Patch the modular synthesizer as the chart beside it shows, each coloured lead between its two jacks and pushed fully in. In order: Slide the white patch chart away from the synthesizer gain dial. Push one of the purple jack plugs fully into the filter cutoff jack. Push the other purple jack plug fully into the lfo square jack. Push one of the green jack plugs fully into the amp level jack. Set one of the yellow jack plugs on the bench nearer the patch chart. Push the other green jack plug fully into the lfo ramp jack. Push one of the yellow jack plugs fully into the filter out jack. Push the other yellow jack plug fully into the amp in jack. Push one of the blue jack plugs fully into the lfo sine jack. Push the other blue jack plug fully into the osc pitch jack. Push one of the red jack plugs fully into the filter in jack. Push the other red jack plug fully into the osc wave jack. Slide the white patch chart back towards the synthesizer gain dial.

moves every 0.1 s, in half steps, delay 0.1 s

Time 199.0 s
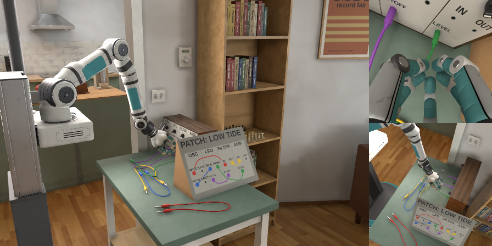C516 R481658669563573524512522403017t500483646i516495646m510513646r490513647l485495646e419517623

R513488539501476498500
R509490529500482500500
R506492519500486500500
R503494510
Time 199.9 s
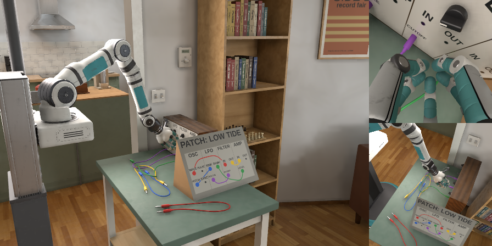C516 R484655680557573537533521408017t500483646i516495646m510513646r490513647l485495646e421517622

R490496493508520503500t500491500i509497500m505507500r495508500l491497500
R487496491509528504500t500492500i509497500m505507500r494507500l491497500
R485496489509532504500
R484494491511534505500
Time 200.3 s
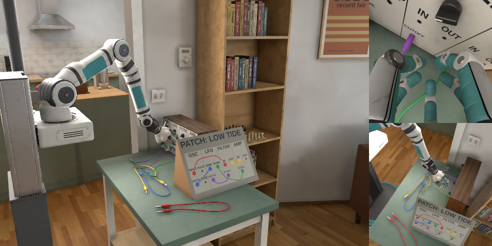C516 R483655679560573533521526406031t500476646i523493646m514519646r486519646l478493646e419517623

R484496491511534505500
R484498491511534505500r500501500
R481500491510536507500
R481500491510536507500
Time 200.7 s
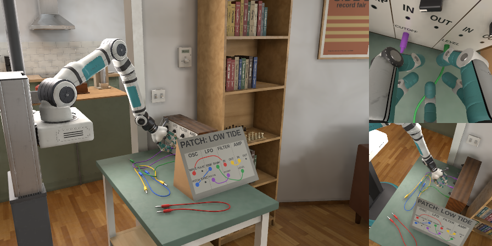C516 R480655677564573523495534406037t500474646i526492646m516522646r484521647l474492646e415517626

R481500491511534505500
R483498490511534505500
R481498491511534505500
R480500493511536505500
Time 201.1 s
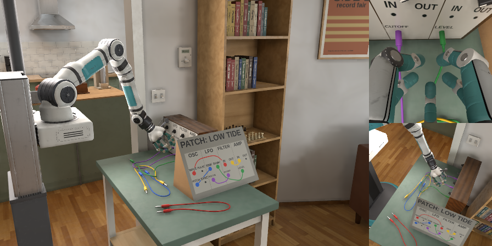C516 R475655675565575511466542416037t500474646i526492646m516522646r484522647l474491646e411517629

R481502491509536504500
R481500491508534506500
R483500493510534507500
R480500493511534505500
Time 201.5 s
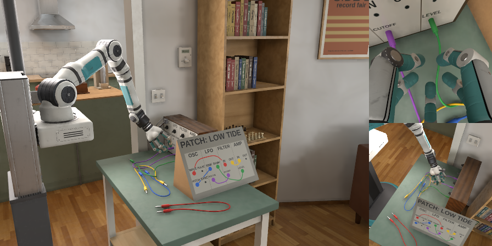C516 R471656674563578499443545431037t500474646i526492646m516522646r484522647l474491646e409518630

R480500493511534505500
R482500494510536507500
R483500493510536507500
R482502494510534507500
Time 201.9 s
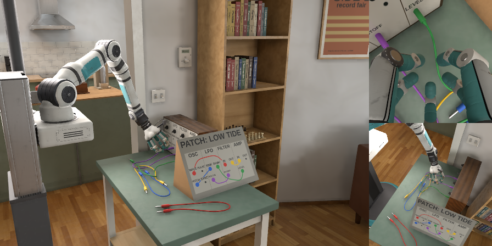C516 R468656673559580490427547450037t500474646i526492646m516522646r484522647l474491646e407518631

R480502493510534507500
R480500493509536509500
R482500494509536509500
R482500494507534508500
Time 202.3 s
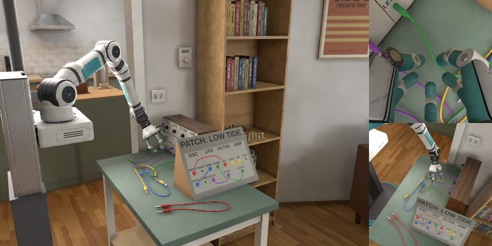C516 R463657672550585482415545474037t500474646i526492646m516522646r484522647l474491646e407519632

R482500494509534509500
R482500494509534509500
R484500495509534509500
R482502497509536509500
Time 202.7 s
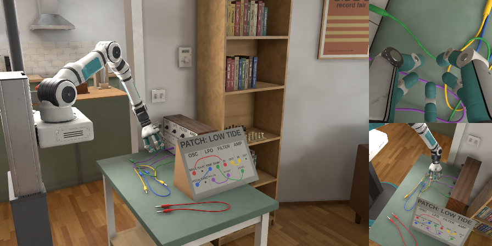C516 R459658671539589475409540500037t500474646i526492646m516522646r484522647l474491646e408520632

R484500495507536510500
R484500495507534510500
R484500495507534510500
R484500498507534510500
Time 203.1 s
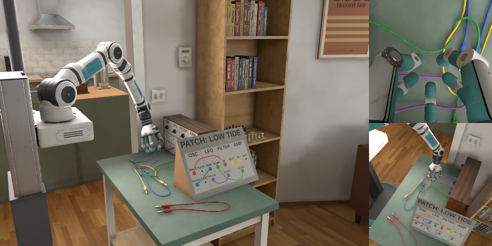C516 R455658670526592472410533527037t500474646i526492646m516522646r484522647l474491646e409521631

R484500498507534510500
R485502497507536510500
R485500497506536512500
R484500498506534512500
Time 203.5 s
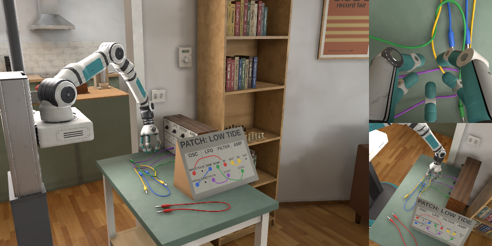C516 R451659670511595472418525552037t500474646i526492646m516522646r484522647l474491646e412521630

R484500498506534512500
R485502497505534511500
R486500499505534511500
R486500499506534512500
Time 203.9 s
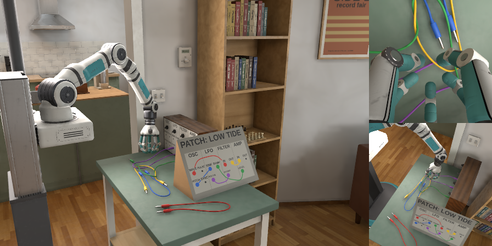C516 R447660670494597475435515574037t500474646i526492646m516522646r484522647l474491646e416522629

R486500499506534512500
R486502499505534514500
R487500501505534514500
R487500501506534512500
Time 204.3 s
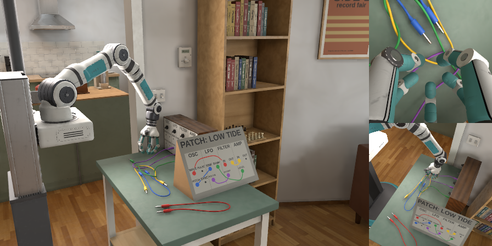C516 R444660671481596481453508588037t500474646i526492646m516522646r484522647l474491646e418523627

R486500499506534512500
R487502501505536514500
R487502501505534514500
R487502501503534512500
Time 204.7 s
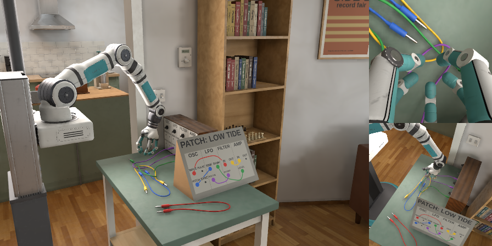C516 R440661672467594493480500598037t500474646i526492646m516522646r484522647l474491646e422523625

R487500501502534514500
R487500501502534514500
R489502502503534512500
R489502502503534512500
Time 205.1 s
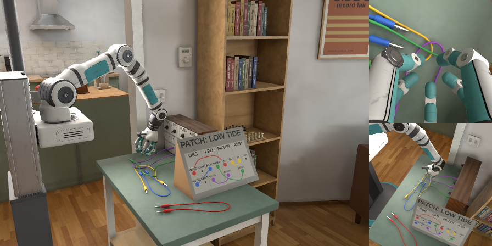C516 R438661673459591503503498600037t500474646i526492646m516522646r484522647l474491646e424524623

R488502503504534515500
R488500503504534515500
R489502502502534514500
R488502503501534513500
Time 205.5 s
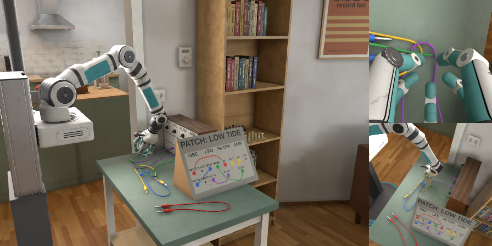C516 R435662675451585518532498595037t500474646i526492646m516522646r484522647l474491646e427524621

R488500503502534514500
R489500502502534514500
R490500503501534513500
R489502505501534513500
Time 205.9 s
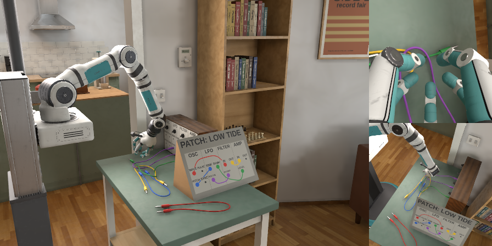C516 R433663676449581530553502585037t500474646i526492646m516522646r484522647l474491646e429524619

R489500505502534514500
R488500503501534516500
R489500505499534514500
R489502505499534514500
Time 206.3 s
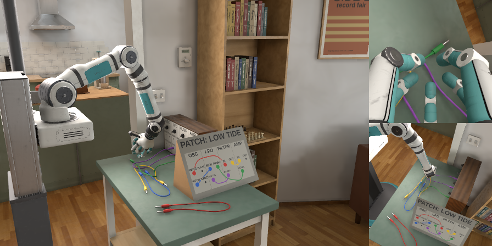C516 R430663678451575544574510566037t500474646i526492646m516522646r484522647l474491646e430525618

R490502503499534514500
R490500503499530512500
R493500502499526512500
R493500502499522509500
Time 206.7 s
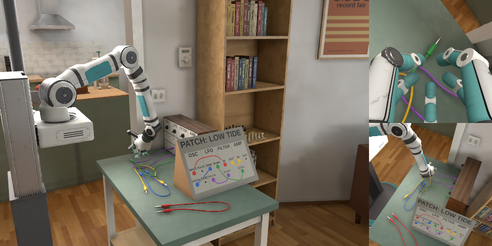C516 R428664680456571555587518546037t500474646i526492646m516522646r484522647l474491646e430525619

R494500501499516504500
R497498500500508503500
hold
hold
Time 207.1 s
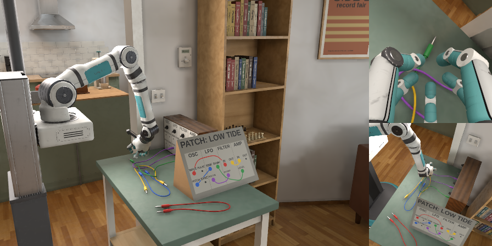C516 R427664681458570559590522537037t500474646i526492646m516522646r484522647l474491646e430525619

hold
hold
hold
R497496498
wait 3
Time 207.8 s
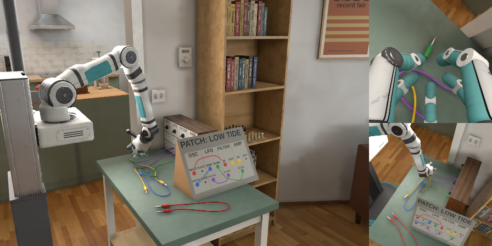C516 R427664681458570559590522538037t500474646i526492646m516522646r484522647l474491646e429525619

Rt500510501i493502500m496494500l501500500
hold
Rt500511500
Ri493502500m496495500
hold
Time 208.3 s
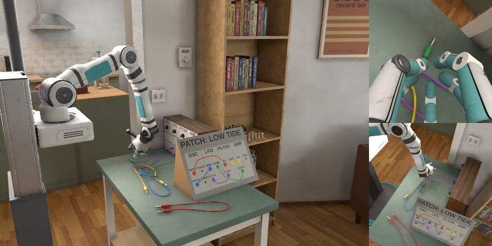C516 R427664681458569559590522538026t500484647i520494647m512516646r484522647l475492646e429525619

hold
hold
hold
hold
R488508516
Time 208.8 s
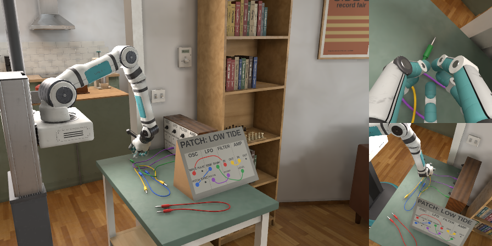C516 R427664681458569559590522538022t500486647i515495647m510513647r484522647l475492646e429525619

R475520534
R466532547
R466540550
R470542540
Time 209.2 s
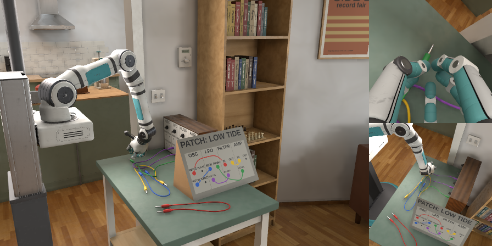C516 R421671690458570558590523538022t500486647i515495647m509513647r484522647l475492646e425532626

R480538527
R488530516
R491524509
R495520504
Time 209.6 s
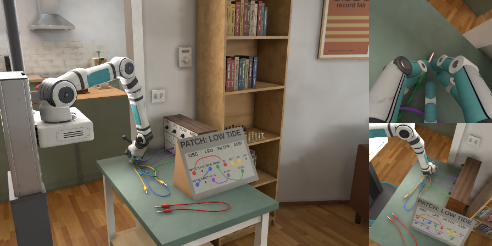C516 R418678695458569558590523538022t500486647i515495647m509513647r484522647l475492646e423538629

R497514500
R500506497
R500502497r498500501l499501501
Rr496501502l497501502
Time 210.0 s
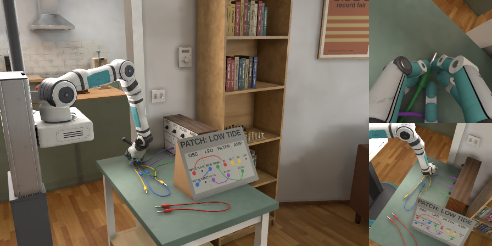C516 R418680696458569559590522538021t500486647i515495647m509513647r486521646l476491646e423541630

Rr494501503l495502503
Rt500498500r499499501l500501501
R497502498500502500500r501497500l503502500
R497506498500504500500r502495500l505503500
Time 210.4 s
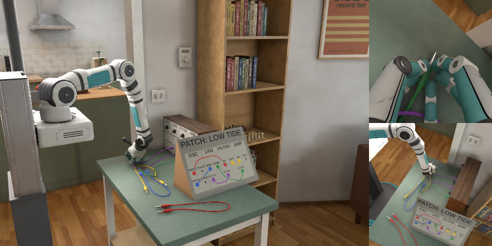C516 R418680696459570559590522537021t500485647i515495647m509513647r486520647l477491647e423541630

R497506498502504501500r502496500
R500504497502504501500r498501501l503503501
R500504497t500501500i498501500m499499500r498499500l500502500
R498504499500502500500t500504498i494502497m496495497r501495498l504504498
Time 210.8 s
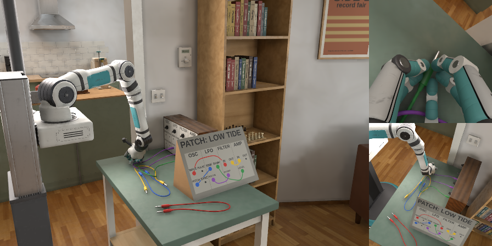C516 R418681696460569560591522535019t500484647i515495647m509513647r491517646l483492647e423542630

Rt500499500i501500500m500499500r499495501l501504500
Rt500499500i502499500m501501500r499495501
Rr498495501l501505501
Rr497494501l500506501
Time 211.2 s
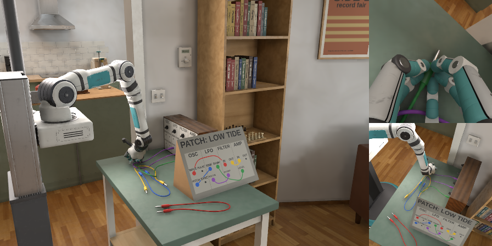C516 R418682696461570560591522534016t500484646i515495646m509512646r493516647l485491646e423542631

Rl500507500
Rr496494500
Rr495494499l500508499
Rr494493499l499509499
R498496499497502500500
R500490500494504501500r493492498l499510498
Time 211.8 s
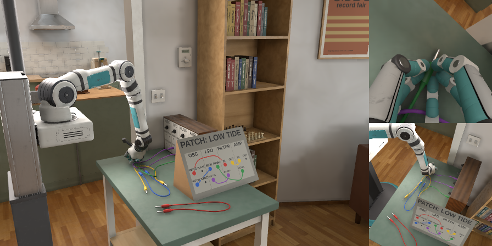C516 R418682696461570560591522534016t500484646i515495646m510513646r493515648l485492647e423541631

R503484500490508503500l500510498
R508476503488512503500r495491497l502510497
R514470508486516502500r497490496l504510497
R522466514482520501500r498489496l505511496
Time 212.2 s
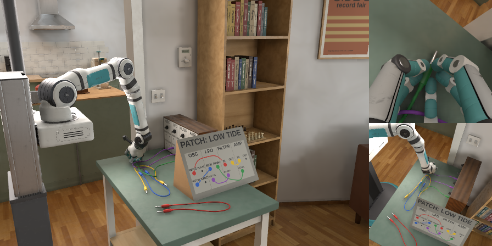C516 R419679696463573557593526527019t500484646i515495646m510513646r489516649l481493648e421538631

R530466520480526500500l506511496
R538470526480530500500r499488495l507511495
R543476526481530499500r499487495l508511495
R546480526482532494500
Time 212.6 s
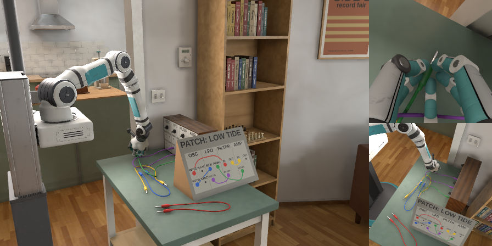C516 R427672702474582552596529502018t500484646i515495646m510513646r489516648l481493648e418530630

R545484523484534491500r499486495l509512494
R540488517486534492500
R534490508489534492500r500485494l510513493
R526492499491534491500
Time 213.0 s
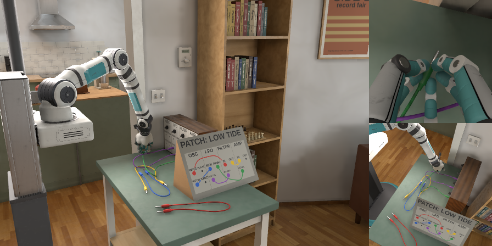C516 R436670706489588547595524478018t500484646i515495646m510513646r489516648l482493648e415528631

R517494487491536491500r500484493
R509494477490536493500l510513492
R505494469491536491500r499483493l511513492
R506494462493536490500r499483493l511514492
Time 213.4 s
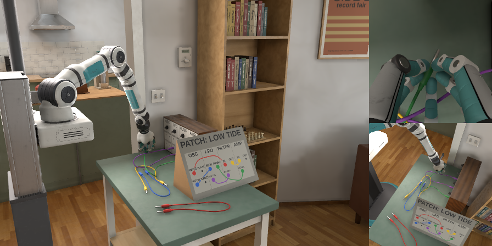C516 R441669704506591541587516453018t500484646i515495646m510513646r491516647l483493647e412525632

R505492456493536490500
R506488458495534489500r498482493
R510486460499534487500l510515492
R516482465503534485500l510516492
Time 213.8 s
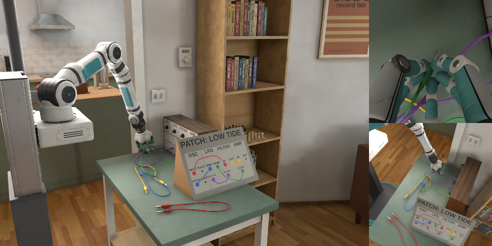C516 R443667695525592532569506428017t500484646i515495646m510513646r492515647l484493647e407519632

R525478476508534486500r497482493
R535478489511534485500l510517492
R546476504513532485500r497481492
R555476516518528486500l510518492
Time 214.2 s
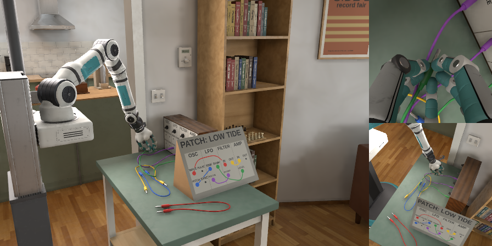C516 R449663692540587530552505415017t500484646i515495646m510513646r492515647l484493647e405517632

R563476526522524484500r496480492
R564476532522522484500l511518491
R556480529522518487500l511519491
R545482523518514489500
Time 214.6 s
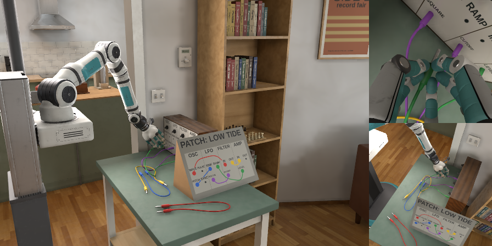C516 R463658698555577533536514408017t500484646i515495646m510513646r492515647l484493647e407520632

R534486515513510492500r496479491
R523490509509506494500r495479491l511520490
R510494503507504498500r495478491
hold
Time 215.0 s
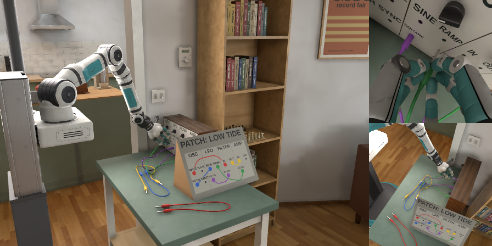C516 R471655702562570536530522407017t500484646i515495646m510513646r492515647l484493647e409523633

R500496497501500498500l511521489
Rr495477490
Rl512521489
hold
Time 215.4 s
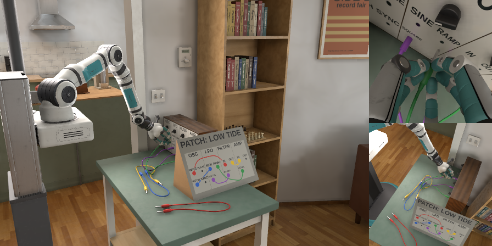C516 R472655702563569536529523407017t500484646i515495646m510513646r492515647l484493647e409524633

Rr494476490l512522489
R501498498499500502500l512522488
R509498501495500506500
R515498506492502511500r494475489
R516498509495502511500l512523488
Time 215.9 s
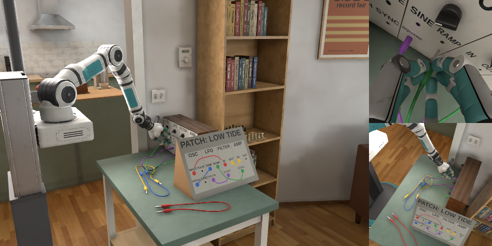C516 R472655703561571535529522407017t500484646i515495646m510513646r491515647l484493647e410524633

R514498508
R512496504r494474488l512523487
R510496503
R509496504r493474488l512524487
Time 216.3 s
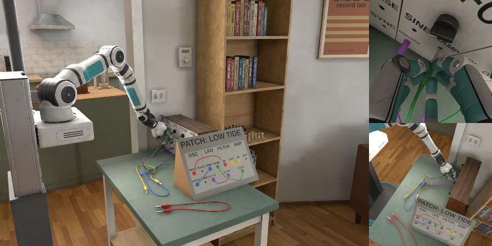C516 R476655705558574533527520406017t500484646i515495646m510513646r491515647l484493647e411525632

R509496504r493473488
hold
hold
Rr493472487l513525486
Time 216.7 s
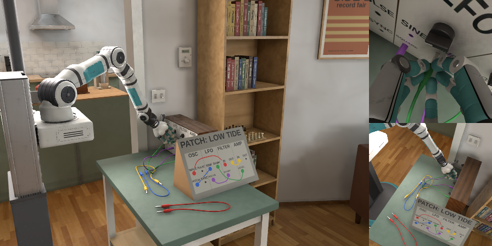C516 R477655706558574533527520406017t500484646i515495646m510513646r491515647l484493647e412526632

R500496497
hold
Rl513526486
Rr493471486
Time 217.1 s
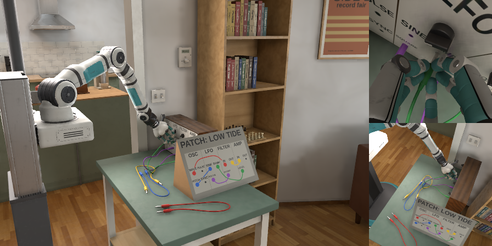C516 R478655706558574533527520406017t500484646i515495646m510513646r491515647l484493647e412526632

hold
Rl514526485
Rr493470486l514527485
R501498498503500492500
R504496498509500481500
R506496499513498475500r493469485
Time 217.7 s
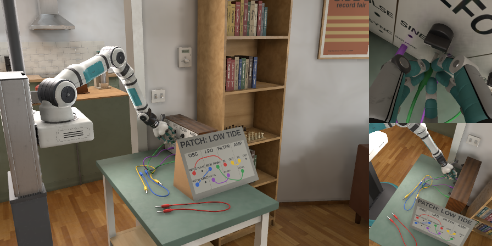C516 R478655706560573533527521406017t500484646i515495646m510513646r491515647l484493647e412526633

R508496503517498473500l515527484
R511496505514498478500
R514494508508500489500r495469484l517528483
R516494509504500495500r496468483
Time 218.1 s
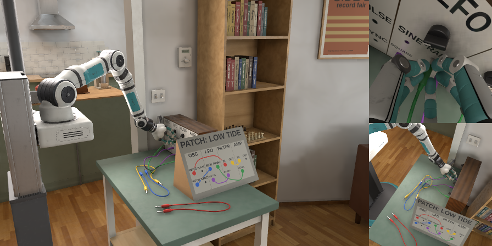C516 R479654707570558541532525409018t500484646i515495646m510513646r489515648l482494648e411530635

R520492510
R522494511l518527482
R523494512r498467482
R523496512r498466482l520527481
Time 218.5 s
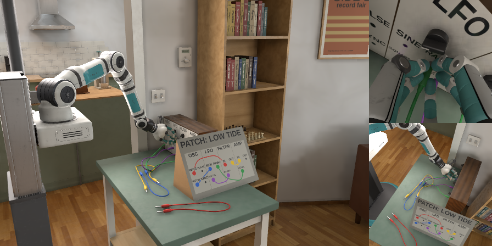C516 R480654708571557541533525409019t500484646i515495646m510513646r488516648l482495648e411531635

R523498509r499465481
R517496507r499465481l520527481
Rr499465481l520527481
Rr500464480l521527480
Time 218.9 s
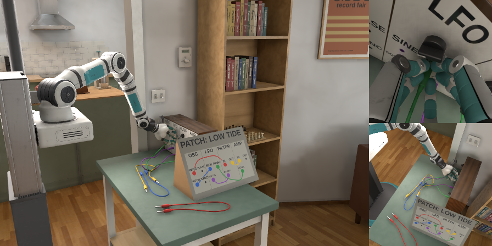C516 R482654709571557541533525409019t500484646i514495646m510513646r488516648l482495647e412532635

Ri502500501
Rr501464480
Ri502500501r501463479l522527479
R509496501i502500502
R501498498r502463478
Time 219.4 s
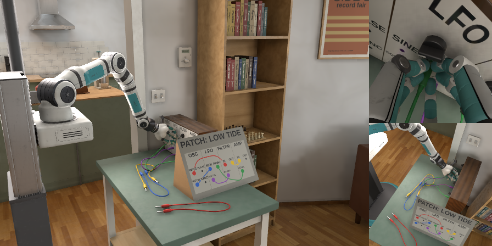C516 R482654709571557541533525409018t500484646i514495646m510513646r489516647l482494647e412533635

R495500496i502500502r502463478l523528479
R492500494r502463478
Rr501463478l522528479
R495498494i500500499r500463478
